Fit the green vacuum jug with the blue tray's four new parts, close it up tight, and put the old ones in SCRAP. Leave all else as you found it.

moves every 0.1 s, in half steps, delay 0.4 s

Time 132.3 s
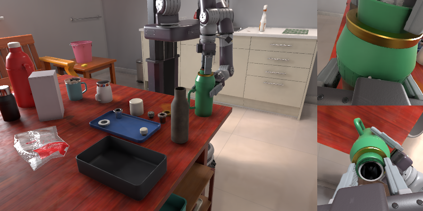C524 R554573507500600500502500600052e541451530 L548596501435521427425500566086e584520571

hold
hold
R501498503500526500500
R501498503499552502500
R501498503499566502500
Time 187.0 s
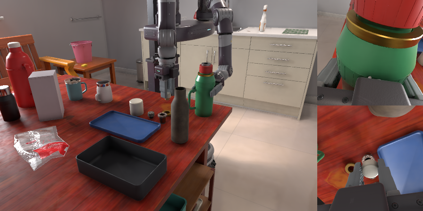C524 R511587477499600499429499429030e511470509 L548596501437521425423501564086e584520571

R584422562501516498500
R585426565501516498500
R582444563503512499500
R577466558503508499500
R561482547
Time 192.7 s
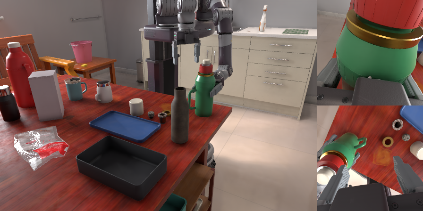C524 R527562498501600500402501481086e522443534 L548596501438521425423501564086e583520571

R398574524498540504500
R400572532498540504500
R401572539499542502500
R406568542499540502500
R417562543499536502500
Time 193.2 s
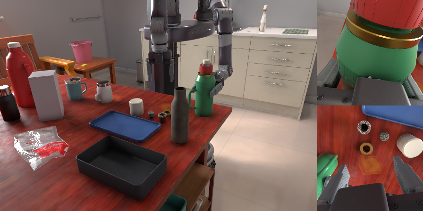C524 R500582499501600500401501517086e505456521 L548596501438521425423501564086e583520571

R434550537499530502500
R452536529499520502500
R471520520499512502500
R487508511
hold
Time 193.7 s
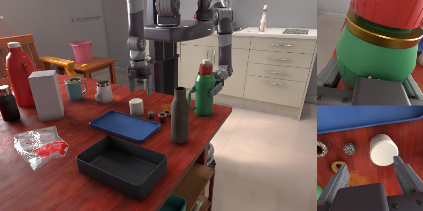C524 R476600509501600500413501550086e484472520 L548596501438521425423501564086e584520571

hold
hold
R501520503
R501542503
R501556503
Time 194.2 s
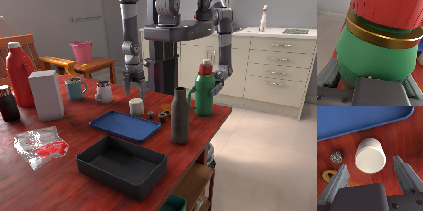C524 R470603511500600500417500556086e477477521 L548596501437521425423501564086e584520571

R501558503
R501550503
R501536503
R501518503
hold
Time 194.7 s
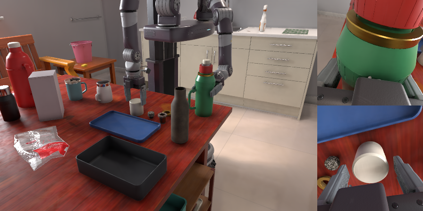C524 R470613512500600500417500556086e476485520 L548596501438521425423501564086e584520571

hold
R500498500499500502471
hold
R501498503500500500500
hold
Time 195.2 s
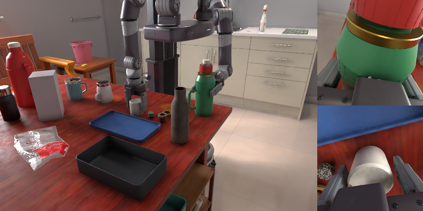C524 R470620512500600500417500556086e476493519 L548596501437521425423501564086e584520571

hold
hold
R502476501
R504454500
R521438491500492500500
R543432480500480500500
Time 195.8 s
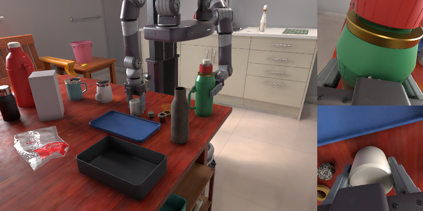C524 R470620512500600500417500556067e476493519 L548596501437521425423501564086e584520571

R566426468500470500500
R580420462500466500500
R588416464503464499500
R589414467503462499500
R592414473501462498500
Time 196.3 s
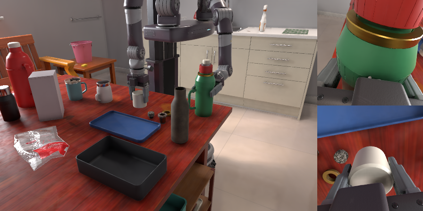C524 R479604507499600499411500546067e484478517 L548596501437521425423501564086e584520571

R593414480501464498500
R596414487501464498500
R595412493501462498500
R596412500501462498500
R596414507501464498500
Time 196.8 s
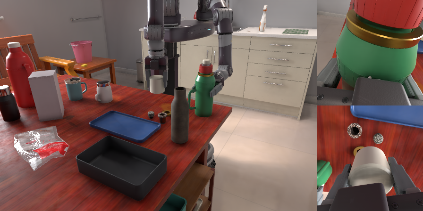C524 R500584499499600499401499517067e502462519 L548596501437521425423501564086e583520571

R599418515501464498500
R602424522501462498500
R606432531501458498500
R606444535501458498500
R590478536503464499500
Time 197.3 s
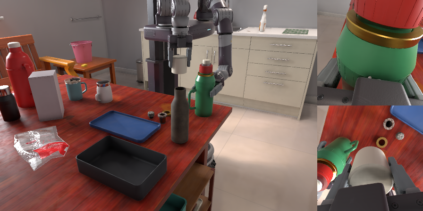C524 R526562498499600499401499484067e519445531 L548596501437521425423501564086e583520571

R567512528504474497500e539506492 Le501498498
R537532516502484496500
R515536506
R503524504
hold
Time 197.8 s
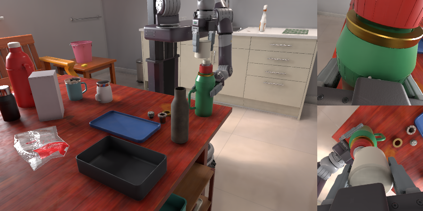C524 R551550506499600499412498452067e530437544 L548596501437521425423501564086e583520571

hold
hold
R497502505495500497500
R496504507489500494500
R495504509488500493500
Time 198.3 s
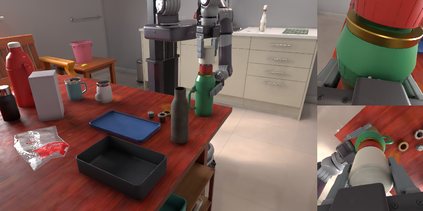C524 R554556507500600500415500448067e535440540 L548596501437521425423501564086e583520571

R496502507488500493500
R498504504
R499508502
R502508501
R503504499
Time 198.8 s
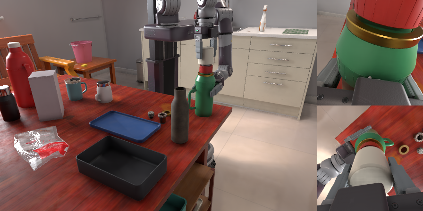C524 R553557508504600493415500448067e533440542 L548596501437521425423501564086e583520571

R503502499
R502502501502500501500
R500504500507500504500
R500504500511500506500
R502508501510500508500
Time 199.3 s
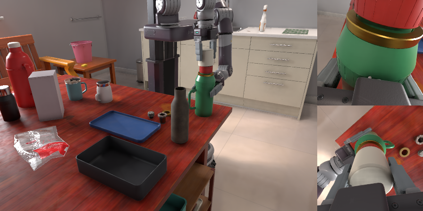C524 R554559507505599491415500448067e534440541 L548596501437521425423501564086e583520571

R501510503508500507500
R501506503
hold
R498498504500500500500
hold
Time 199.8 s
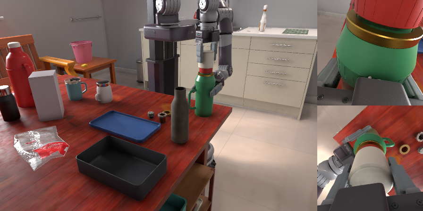C524 R554561507500600498415499448067e536443538 L548596501437521425423501564086e583520571

R501502503
R501514503
R499528502
R498532504
R500528504
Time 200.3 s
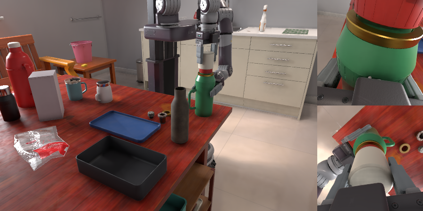C524 R554562507500600499415500448067e537444536 L548596501437521425423501564086e583520571

R500524504
R498526504
R497528505
hold
hold
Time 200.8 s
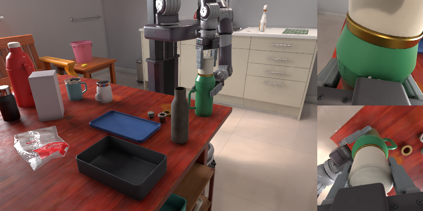C524 R554568507500600499415499448067e539448533 L548596501437521425423501564086e583520571

R497518505
R497508505
R497500505
R498492504
hold
R499492506
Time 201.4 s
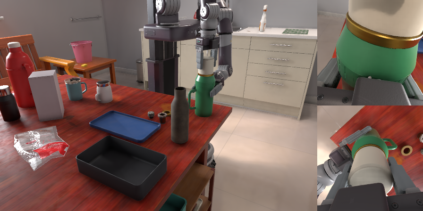C524 R554568507500600499415500448067e539448533 L548596501437521425423501564086e583520571

R499492506
hold
R500494504502500501519 L501500503500500500510
hold
hold
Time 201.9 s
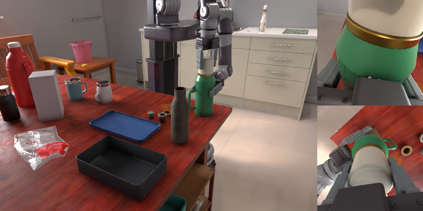C524 R554568506500600499415500448067e538447534 L548596501437521425423501564086e583519571

R499496502
hold
hold
R500494504 L502498505
R500474504 L513492518
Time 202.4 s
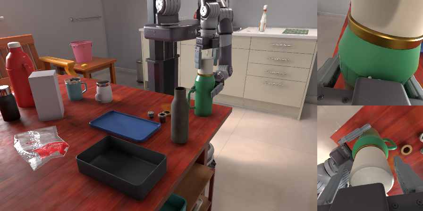C524 R554567507500600500415500448086e538447534 L548596501437521425423501564094e583520571

R501452503 L525488534
R501436503 L532486545
R495430504500502500484 L536484547
R478440502500512500500 L538480548
R457458499500526500500 L536474547
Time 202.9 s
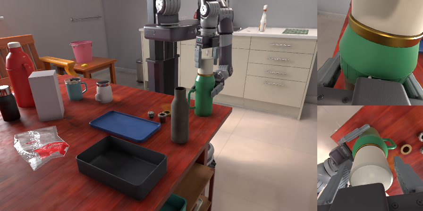C524 R554564507500600500415500448086e537444536 L550595503438521425423501564094e586517571

R426486498500546500500 L530458541
R401512498500562500500 L526442535
R395544500499562502500 L520442527
R407572499499554502500 L512454520
R429600500501544503500 L506474510
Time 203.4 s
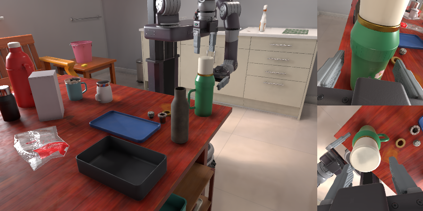C524 R549550507500600499410500456070e530436544 L559591514438522425423501564094e593511572

R448618499499532502500
R456626501499528502500
R458626502497526501500 L501498503499500502500
R460626503497526501500
R460624503497526501500
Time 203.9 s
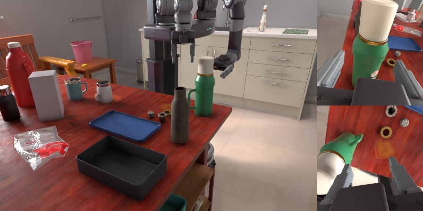C524 R526564505500600500400500504070e521443533 L564579520438522425423501564094e598499574

R462614502497524501500
R465606501497520501500
R473582503497516501500
R482556504497512501500
R491530504
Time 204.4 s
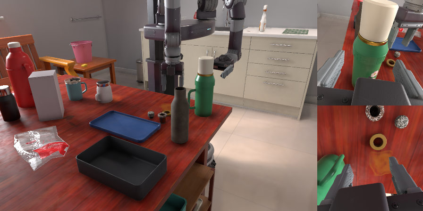C524 R514601505500600501405500530070e513477511 L564579520438521425423501564094e598499574

R496510503500502500500
hold
hold
R501518503
R503536504498500499500
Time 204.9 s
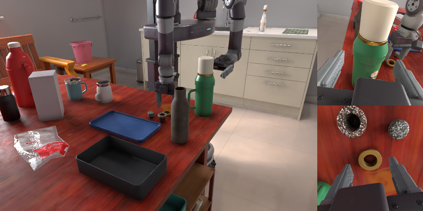C524 R508617505500600500408500540070e509490508 L564579520438521425423501564094e598499574

R502538501
R500528500
R499516502
hold
hold
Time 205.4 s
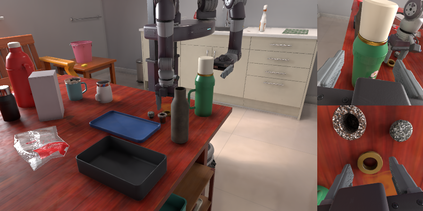C524 R509621505500600500408500540070e509494507 L564579520437521425423501564094e598500574

R501498503499500502477
hold
R500498500500500500500
hold
hold
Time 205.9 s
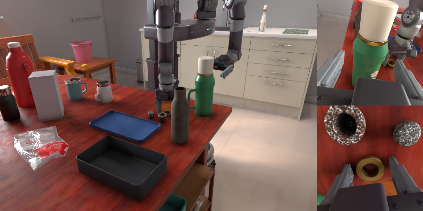C524 R509625505500600500408500540070e509498507 L564579520437521425423501564094e598499574

R501498503500500500496
hold
hold
hold
R499476502
R499454502
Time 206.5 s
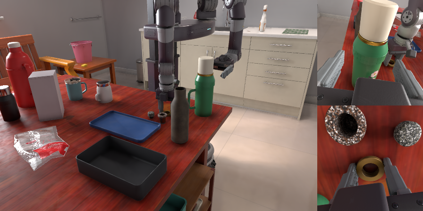C524 R509626505500600500408500540050e509498507 L564579520437521425423501564094e598500574

R504434497500494500500
R510422494500488500500
R516404488500482500500
R519390483500478500500
R521382482502476501500
R522380480502474501500
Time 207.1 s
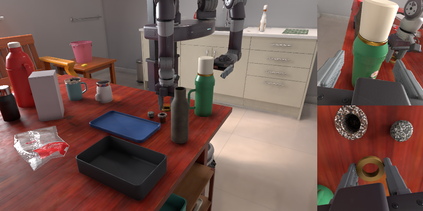C524 R509617504500600499408500539050e509490508 L564579520437521425423501564094e598500574

R522380480502474501500
R522380480503474499500
R522380480501476498500
R522380480501476498500
R520390484502476501500
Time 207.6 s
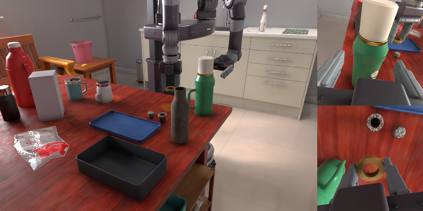C524 R514589499499600499402500520050e514464516 L564579520437521425423501564094e598500574

R517406486502480501500
R513430489501484498500
R511452492501490498500
R505474498
R502490501500498500500
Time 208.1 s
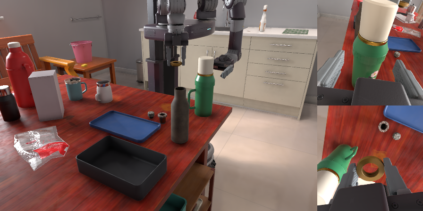C524 R519558494500600499400500498050e517442532 L564579520437521425423501564094e598500574

hold
hold
B503502500
B511507498
B522515495
